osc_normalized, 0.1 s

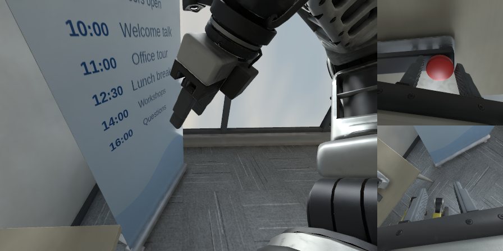R 288 -197 1094, 47 11 -88, 23 -97 0, 49. L 427 332 845, 0 0 -100, 81 58 0, 56. Base. Camera 110 -56 1208, 67 -53 -52, -62 -78 0

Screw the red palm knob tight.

[0.000, 0.000, 0.000, 0.000, 0.000, 0.000, 0.11, 0.000, 0.000, 0.000, 0.000, 0.000, 0.007, 0.26, 0.000, 0.000, 0.000]
